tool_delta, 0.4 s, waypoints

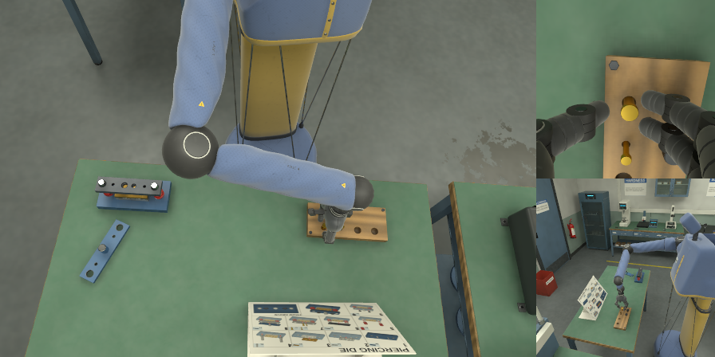R 285 1260 386, -1 100 0, 5 0 100, 31, tips 0 -28 177, 15 25 179, -15 25 178. Base. Camera 1323, 7 91 40, 100 -7 0

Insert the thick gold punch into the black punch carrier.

R500500502500500500484t500508500i500491500m500491500 B500500500
